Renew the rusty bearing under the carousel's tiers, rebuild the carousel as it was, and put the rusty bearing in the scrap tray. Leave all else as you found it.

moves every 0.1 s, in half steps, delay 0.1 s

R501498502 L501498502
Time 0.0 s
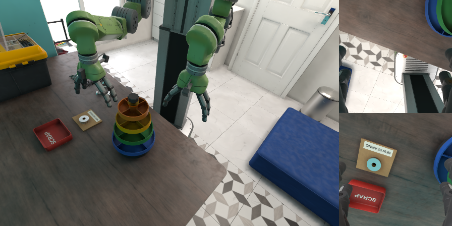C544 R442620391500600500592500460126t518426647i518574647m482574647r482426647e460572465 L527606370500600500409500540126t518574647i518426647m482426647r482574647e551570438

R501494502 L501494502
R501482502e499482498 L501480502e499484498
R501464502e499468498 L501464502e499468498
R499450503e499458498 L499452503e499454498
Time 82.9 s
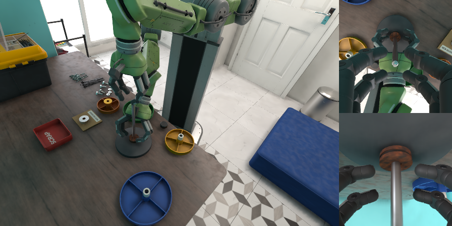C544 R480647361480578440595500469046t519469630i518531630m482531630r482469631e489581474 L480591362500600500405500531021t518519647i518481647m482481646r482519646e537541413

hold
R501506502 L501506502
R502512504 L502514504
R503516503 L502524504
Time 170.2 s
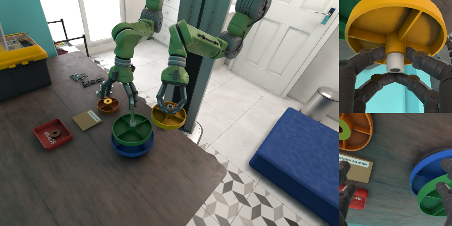C544 R458632401491597479592500461121t519431647i518569647m482569647r482431647e487576488 L511602365494580440600501492019t519517646i518482647m482495642r482505642e573578446

R436534564528502490500 L447418495500516500500
R446528555525502491500 L438432495502522499500
R456522544519502494500 L430450494502526499500
R470516531514500496500 L425470494500528500500
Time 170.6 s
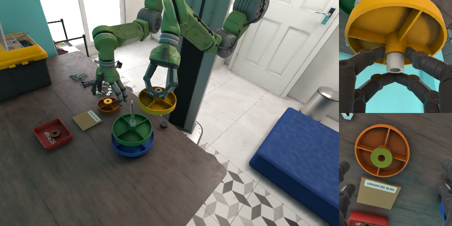C544 R446638414499600496592499460122t519431647i518569647m482569647r482431647e484576484 L497588364485580442597501477019t519517646i518482647m482495642r482505642e562573439

R483508516508500499500 L425484494500528500500
R495502509 L435494496502526499500
R500500504 L451498498502522499500
L469498499500514500500
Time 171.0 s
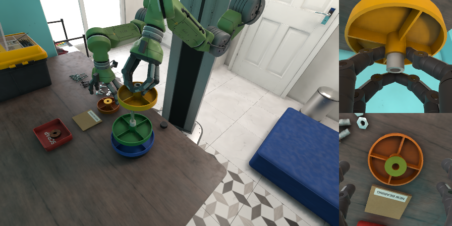C544 R444640416500600500592500460122t519431647i518569647m482569647r482431647e484576483 L482586362476581447591500459019t519517646i518482647m482495642r482505642e554571434

L483498501500508500500
L494498501
Le508488503
L503500501
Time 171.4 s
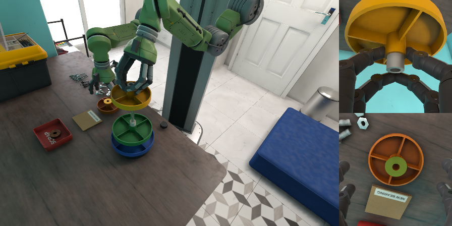C544 R444640416500600500592500460122t519431647i518569647m482569647r482431647e484576483 L479586362474581448590500456019t519517646i518482647m482495642r482505642e553570433

hold
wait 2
R502498499
hold
hold
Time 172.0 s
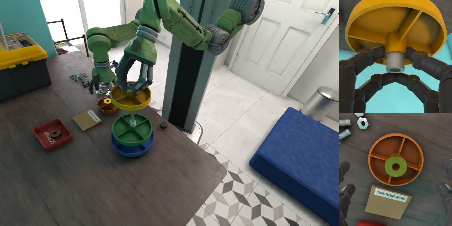C544 R444640416500600500592500460122t519431647i518569647m482569647r482431647e484576483 L479586362474581448590500456019t519517646i518482647m482495642r482505642e553569433

hold
R503506501 L505504502
R503516501 L505512502
R503530501 L505520502
R503540501 L504524500498500501500
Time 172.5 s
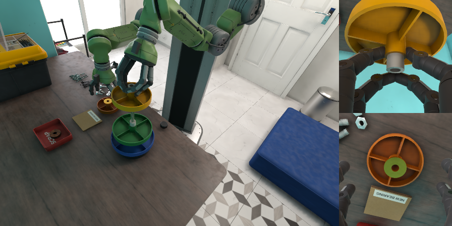C544 R444642416500600500592500460122t519431647i518569647m482569647r482431647e483576482 L480588362474581448590500456019t519517646i518482647m482495642r482505642e554570434

R503548503 L503522501
R503546503t500503500i500498500m500498500r500502500 L501514502
R503534501t500509500i500493500m500492500r500508500 L503508501
R503520501t500512500i500489500m500489500r500512500
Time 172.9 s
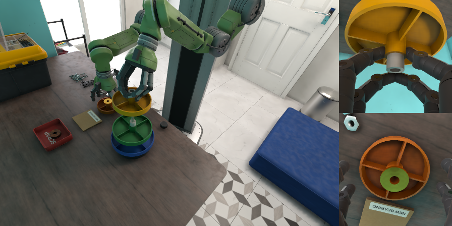C544 R445652416500600500592500460118t519433647i518567647m482567647r482433647e483578482 L480592362474581447590500456019t519517646i518482647m482495642r482505642e555572435

R501508502i500490500m500489500r500511500
Rt500506500i500490500m500489500r500511500
Rt500504500i500490500m500490500r500510500
Rt500496500i500501500m500499500r500501500 Li501540476m500523486r500477486
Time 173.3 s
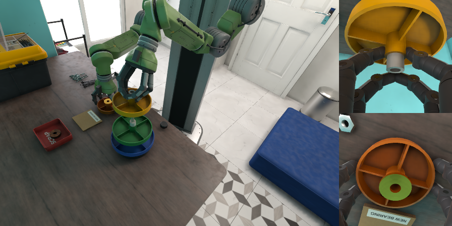C544 R444654416500600500592500460095t519444647i518555647m482555647r482445647e483578482 L480593362474581447590500456019t519517646i518482647m482495642r482505642e556572435

Rt500505502i500485501m500484501r500516501
Rt500519501i500468498m500466498r500534498
Rt500529499i500455493m500453492r500548492
Rm500455492 L501504502
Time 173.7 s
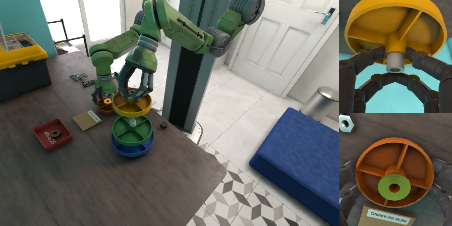C544 R444654416500600500592500460091t519445648i518552647m482552647r482446647e483578482 L480593362474581447590500456019t519517646i518482647m482495642r482505642e555572435

L501514502
L503530503
L503544503
L503558501
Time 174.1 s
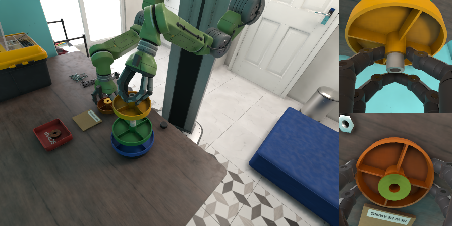C544 R444654416500600500592500460091t519445648i518552647m482552647r482446647e483578482 L480599362474581447590500456019t519517646i518482647m482495642r482505642e557573436

L503562501
L503556501
L501542502
L502530504
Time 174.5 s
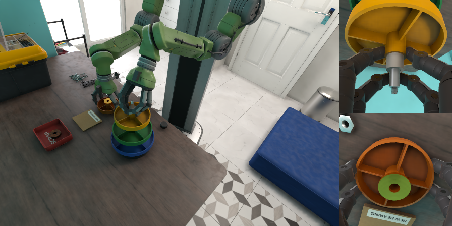C544 R444654416500600500592500460091t519445648i518552647m482552647r482446647e483578482 L480611362474581447590500456019t519517646i518482647m482495642r482505642e559576437

L503520503t500478491i501532484m500518490r500482490
L503508501501498502500t500492497i500512496m500506497r500494497
L503500501501496502500t500501500i500499500m500499500r500501500
Li500499500
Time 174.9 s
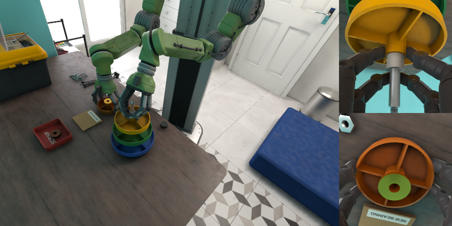C544 R444654416500600500592500460091t519445648i518552647m482552647r482446647e483578482 L480614362474581447590501457022t519519647i518481647m482494642r482506642e559576438

Lt500501500i500499500m500499500r500501500
Lt500502500i500499500m500498500r500502500
Lt500505500i500495500m500492501r500508501
R503490501502500499500 L506492508t500509500i500492500m500485503r500515503
R504478498 L511484519t500506499i500494499m500485503r500515503
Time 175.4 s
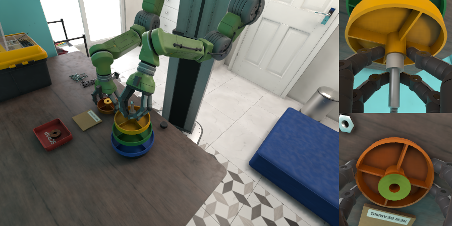C544 R444654416500600500592500460091t519445648i518552647m482552647r482446647e483578482 L480614362474581447590501457030t519523647i518477647m482488643r482512643e560576438

R506462493502500499500 L517470534t500503500m500488503r500512503
R511446486504500498500 L523458547499500498500t500499500i500501500m500495502r500506502
R521434473 L529464550505502496500m500498501
R529428463 L536478545510506493500m500499500
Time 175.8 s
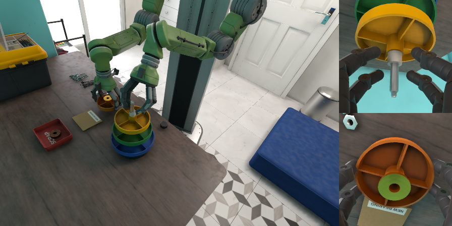C544 R446645414501600502592500460091t519445648i518552647m482552647r482446647e482576480 L484607370475581447590500457038t519527647i518473647m482475646r482525646e564576442

R531428457e494476472 L541498538517512488500e511500506
R531428457 L547516531523518483500
R531430457 L548530529526520480500
R530430460 L550536528528520479500
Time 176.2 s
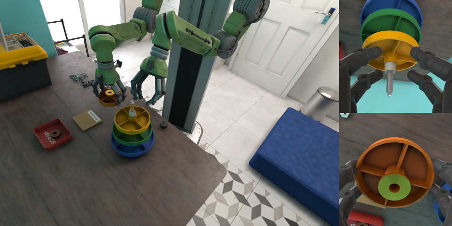C544 R453630405501600502592500460091t519445648i518552647m482552647r482446647e481571473 L493608378479590461585498448036t519527647i518474647m482474646r482526647e568576443

R530428460 L550544528528520479500
R532426459 L550556528528520479500
R532428459 L545570528527520481500
R531428457 L542582525525518482500
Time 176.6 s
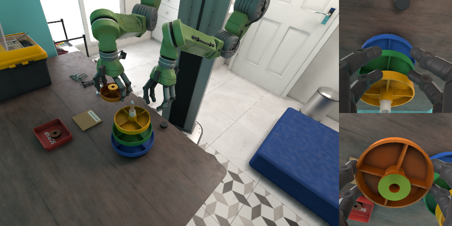C544 R459614395501600502592500460091t519445648i518552647m482552647r482446647e481565465 L504620385489598483576497435036t519527647i518474647m482474646r482526647e569576443

R531430457 L535578519521514484500
R534432454 L529566516517510488500
R537440451 L521546513510508493500
R543450445498500501500 L512526508505504496500
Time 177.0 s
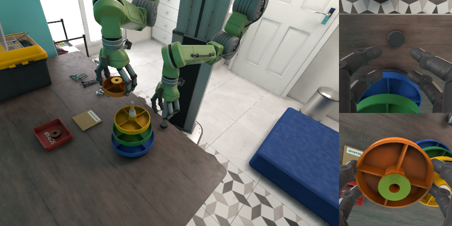C544 R466600385501600502592500460091t519445648i518552647m482552647r482446647e481557455 L511636389498600499569500427036t519527647i518474647m482474646r482526647e569577442

R547464439 L506512504501502497500
R548476437 L502502504
R544486441497500499500
R539494450496500500500
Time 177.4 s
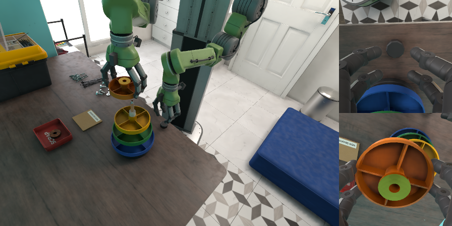C544 R476593372500600502592501460091t519445648i518552647m482552647r482446647e484552443 L512638390500600500568500426036t519527647i518474647m482474646r482526647e569577442

R526498466
R516498482 L501498502
R506500495
R502498499498500501500
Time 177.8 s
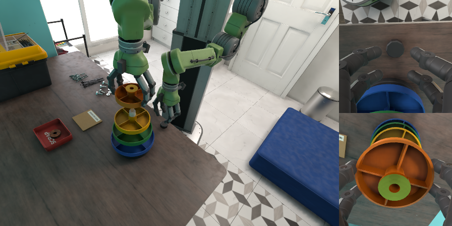C544 R482593364500600501591500460091t519445648i518552647m482552647r482446647e485551438 L512638390500600500568500426036t519527647i518474647m482474646r482526647e569577442

hold
hold
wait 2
R500498504
hold
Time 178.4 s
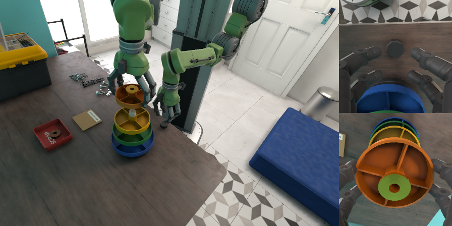C544 R481593364500600500591500460091t519445648i518552647m482552647r482446647e485551438 L512638390500600500568500426036t519527647i518474647m482474646r482526647e569577442

hold
R499500503
hold
hold
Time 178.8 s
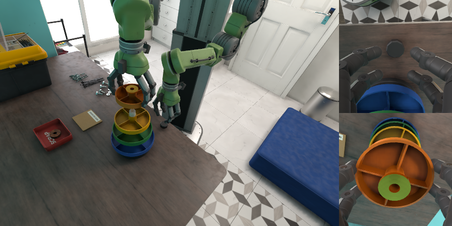C544 R481593364500600500591500460091t519445648i518552647m482552647r482446647e485552439 L512638390500600500568500426036t519527647i518474647m482474646r482526647e569577442

R501504502t499525499i501459494m501458493r501544493 L501506502
R499510503t499523499i501461494m501460494r501542494 L501516502
R499518503i501462495m501461495r501541495 L501530502
R499522503t499522500i501463496m501462495r501540495 L502542504
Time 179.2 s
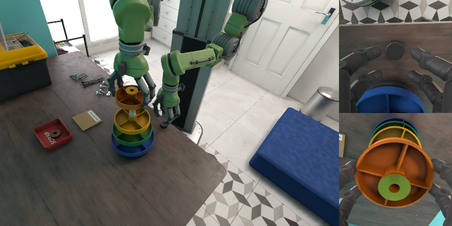C544 R481595364500600500591500460091t519445648i518552647m482552647r482446647e485553439 L512642390500600500568500426036t519527647i518474647m482474646r482526647e569578442

R501520502t499521500i501464496m501463495r501540495 L501548502500500500500
R501514502i501464496m501463495r501539495 L501548502t500497500i500503500m500502500r500497500
R501506502i501465496m501464496r501539496 L501534502t500492500i500509500m500508500r500491500
L502520504t500488500i500513500m500511500r500488500
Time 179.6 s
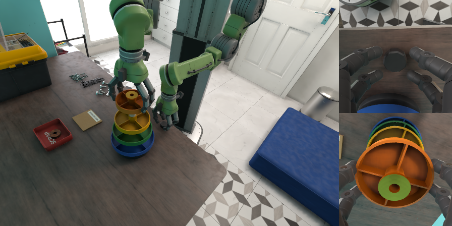C544 R481599364500600500591500460091t518445648i518552647m482552647r482446647e485555439 L512652390500600500568500426030t519523647i518477647m482477646r482523647e569579441

L501508502t500489500i500508500m500511500r500489500
Lt500495500i500506500m500505500r500494500
Li500502499r500498499
Lt500492496i500515494m500512495r500487494
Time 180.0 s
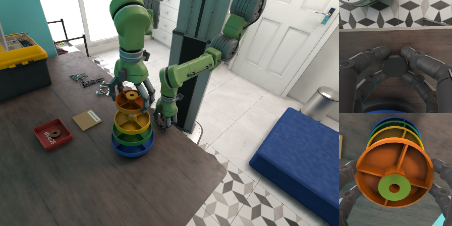C544 R481599364500600500591500460091t518445648i518552647m482552647r482446647e485555439 L512653390500600500568500426014t519514647i518484647m482484647r482515647e569579442

Rt500520500i501465496m501465496r501539496 Lt500484492i500526487m500523488r500475487
Lt499479489i500532482m500530483r500468482
R499500503 Lm500527485
R499506503
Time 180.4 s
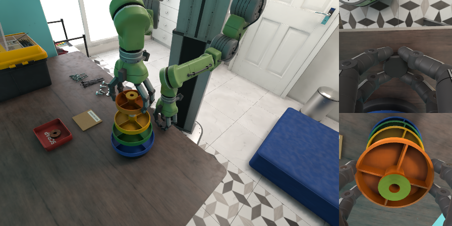C544 R481599364500600500592500460091t519445648i518552647m482552647r482446647e485555439 L512653390500600500568500426005t520510645i518489645m482488645r482512645e569579442

R501514502 Lt499483491r500471484
R501524502
R501532502
R501528502
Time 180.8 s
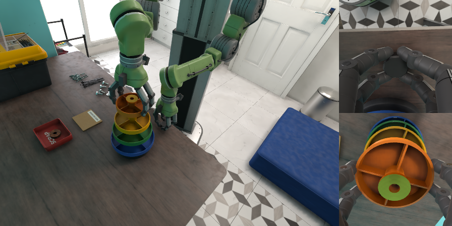C544 R481604364500600501591500460091t519445648i518552647m482552647r482446647e485557440 L512653390500600500568500426004t520509644i518489645m482488645r482512645e569579442

R499520503t499515500i501474498m501473498r501529498
R499510503498498501500t500505501i500491501m500491501r500510501
R501502502500496500500t500499500i500501500m500501500r500499500
R501498502500496500500t500499500i500501500m500501500r500499500
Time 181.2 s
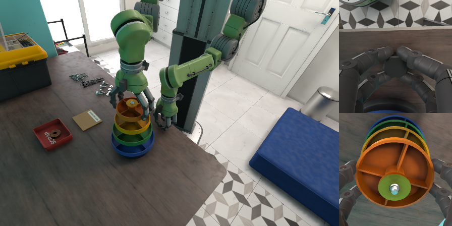C544 R481607364500600500592500461094t519443648i518553647m482554647r482445647e485559440 L512653390500600500568500426003t520509644i518489645m482488645r482512645e569579442

Rt500499500i500501500m500501500r500499500
Rt500498500i500502500m500502500r500498500
Rt500495500i500505500m500505500r500495500
R499490503t500492499i500510500m500510500r500491500 L501490502
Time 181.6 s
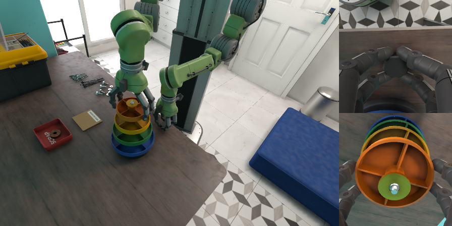C544 R481607364500600500592500462100t519440647i518556647m482557647r482442647e485559440 L512653390500600500568500426003t520509644i518489645m482488645r482512645e569579442

R499478503r500493500 L501480502500498500500
R499458503t500497499i500505499 L497462499500494500500
R494444505 L494446496500488500500
R477446512t500501500 L487430491500478500500
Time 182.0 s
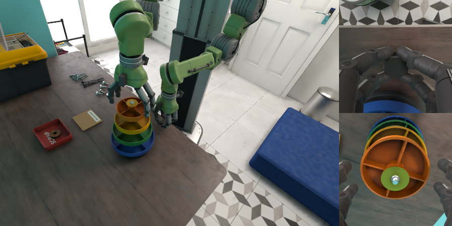C544 R480599364500600500592500462114t519434646i518564647m482565647r482435647e485555440 L512645389500600500571500430003t520509644i518489645m482488645r482512645e569578442

R458458519 L480418485500468500500
R435466525 L474406481502460499500
R418476532m500500499 L473400479502454499500
R407484537 L470396478501454497500
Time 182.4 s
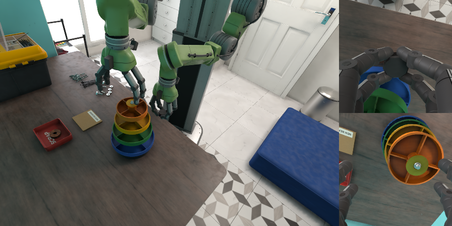C544 R467592369500600500592500462113t519435646i518565647m482565647r482435647e480552442 L507626385499600500588501453003t520509644i518489645m482488645r482512645e564575437

R401490538 L472396477499454498500
R403500539 L470398476500450500500
R407508537 L469404475502444499500
R420514532 L466418474502440499500
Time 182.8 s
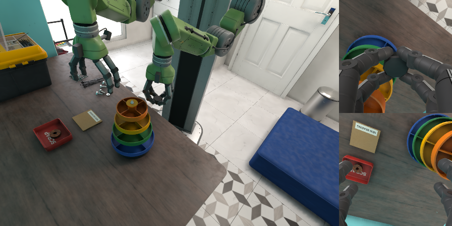C544 R446592377500600500592500462113t519435646i518565647m482565646r482435647e472552447 L500604380500600500599500489003t520508644i518489645m482489645r482512645e555566429

R435514525 L466434474500438500500
R458512519 L465450472500436500500
R477508512 L468464473500436500500
R492504506 L469476475500438500500
